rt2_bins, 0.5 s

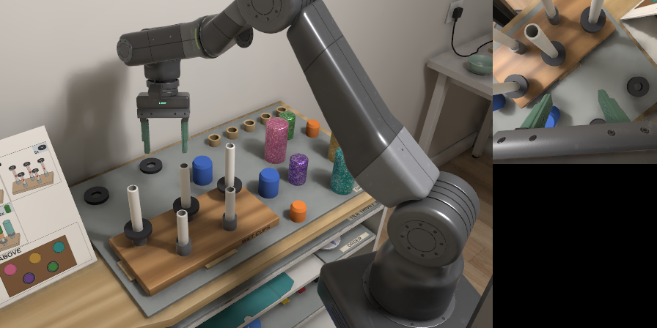R 525 351 159, -30 8 -95, 26 96 -1, 72. Base. Camera -401 497 839, 74 -27 -62, -32 -95 3

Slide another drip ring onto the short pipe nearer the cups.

0 203 141 71 116 83 144 89 128 128 128
